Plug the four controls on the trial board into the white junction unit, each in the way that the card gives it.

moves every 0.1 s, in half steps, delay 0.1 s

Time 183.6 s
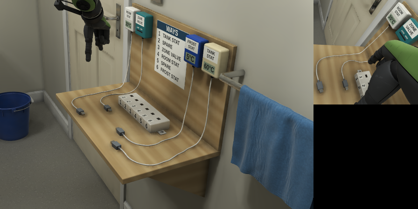C525 R457594537499600500520500598072t515488623i516605624m506544574r490540566e482494469

R496552502e499546497
R495542504e501540505
R497528505e500528512
R498512503
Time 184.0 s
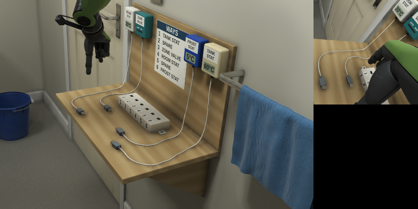C525 R456603537500600500520500598072t515488623i516605624m506544574r490540566e482503470

hold
hold
hold
hold
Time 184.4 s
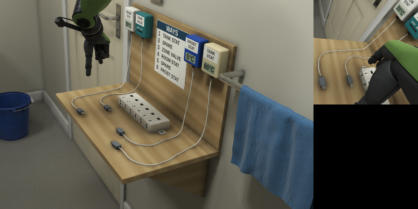C525 R456603537500600500520500598072t515488623i516605624m506544574r490540566e482503470

R511514497502506508500t500506502i499494502
R523528493506512517500t500512501i499489501
R532538484507516523500t500511501i500488501
R536542479510518527500t500511500i500489500
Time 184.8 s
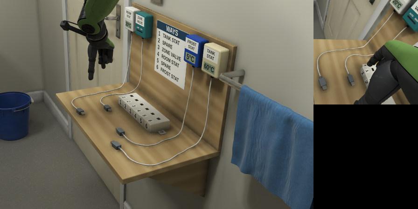C525 R460608536489599504527499596056t515498625i515594626m506544574r490540566e481509462

R539544477511520528500t500510500i500489500
R539542474511520528500t500512500i500488500
R538540471513520526500t500512500i500488500
R537538469514520527500t500511500i500488500
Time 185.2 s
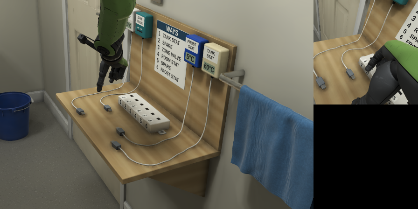C525 R468617531470594515542498591036t515511625i515581625m506544574r490540566e476521449

R536536466514522527500t500510500i500488500
R536536463515522525500t500509500i500493500
R533534459515522525500t500509500i500494500
R533532457515522525500t500504499i500492499r500500499
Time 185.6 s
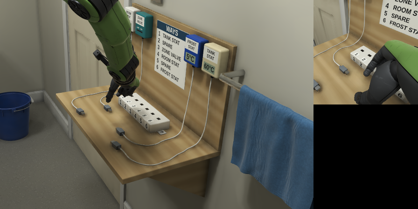C525 R475624523456584532556498583020t515522625i515570626m506543574r490540566e468532441

R533530457516522524500t502524493i504472491m500500498r500500498
R531530456516522524500t500504499i500495499m501500500r500501500
R529528455516522524500t502520494i503484494m500500498r500501499
R526526455516522524500t499490503i498516504m500500501r500500501
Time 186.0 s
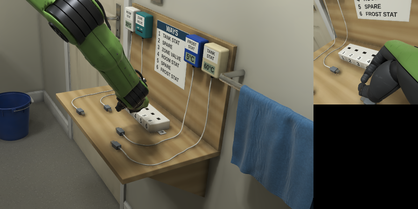C525 R482630514448570549569500572000t516535622i517555622m507544573r490541565e460543437

R523524458515520523500i498512503
R519522460512518519500
R514518469510516515500
R510514476507512511500
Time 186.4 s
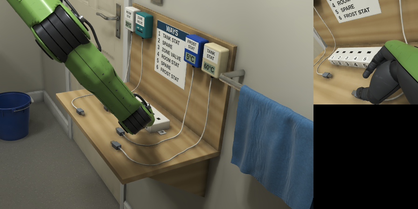C525 R486634506447557563578505562013t515527624i515566625m506544574r490540566e454552438

R505506487506506506500
R502502497502502501500
hold
hold
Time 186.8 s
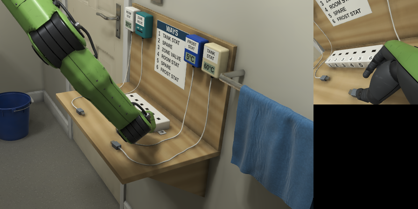C525 R487635504447554566580505560014t515526624i515567625m506544574r490540566e453554439

R490516517498504496500
R479532532495508492500
R477536535493508491500
R481534533492508490500
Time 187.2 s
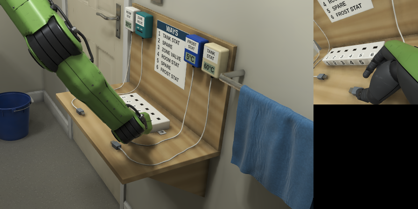C525 R484641509452558566583504556014t515526624i515567625m506544574r490540566e450557439

R485530526493506491500
R488526516492506493500
R493520512494504494500
R494518506496502495500
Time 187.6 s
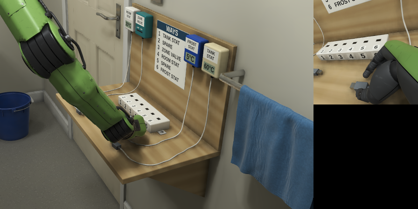C525 R481647514459564565585502552014t515526624i515567625m506544574r490540566e446561440

R497514501498502496500
R499510502499502497500
R499506502
hold
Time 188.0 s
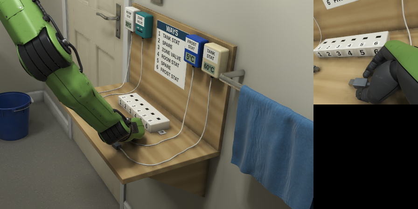C525 R481649514461565565586500551014t515526624i515567625m506544574r490540566e445563441

hold
Rt499504500i500496500
Rt499505500
Ri500495500
Rt499504500i500495500
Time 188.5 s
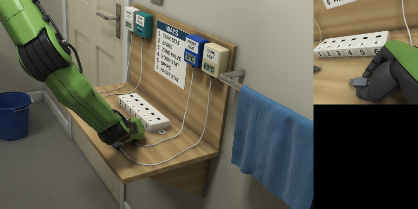C525 R481649514461565565586500551008t516530624i515563625m506544574r490540566e445563441

Rt499504500i500495500
Rt499500500i500498500
Rt500505498i501495498r500500499
Rt501511496i502490496m500500497r500500497
R500500500t500511497
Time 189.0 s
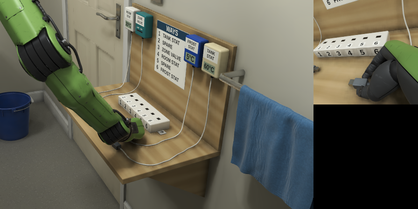C525 R481649514461565565586500551006t516531624i516560625m506544574r490540565e445563441

R500492500501498503500t500506499i501495499m500500497r500500497
R500482500m500500497r500500497
R502472501501496505500m500500497
R502468501501494505500m500500497r500500497
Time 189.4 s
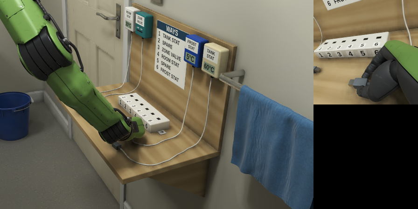C525 R481647514459564565585502552006t515532624i516561626m506544570r490540561e447560440

R503466502503488499500
R503470502503482490500m500500497r500501498
R506480501502480480500
R508490502502480473500
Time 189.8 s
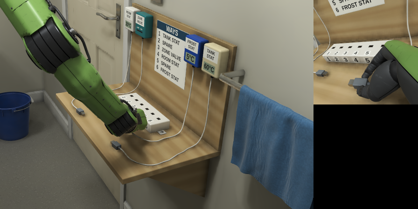C525 R482640514455565561579498561006t515532624i516561626m506544567r490541559e451556438

R510490503502480473500
R510488503503482476500
R508490502502484480500
R504494500502490485500
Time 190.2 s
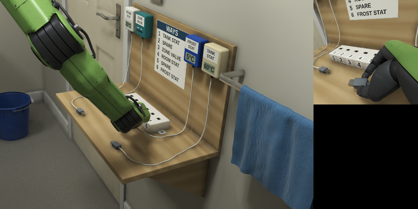C525 R484638514460572556568483571006t515532624i516561626m506544566r490541559e453555439

R503496499501494491500
hold
hold
hold
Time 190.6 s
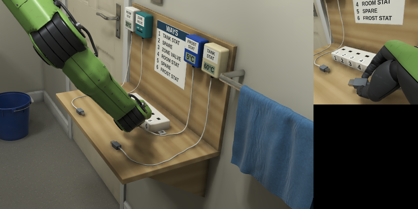C525 R485638514461574555564479574006t515532624i516561626m506544566r490541559e453554440

B500500505
B500500518
R499500502t502506498r500501499 B500500533
B500500537
R498500503 B500500527
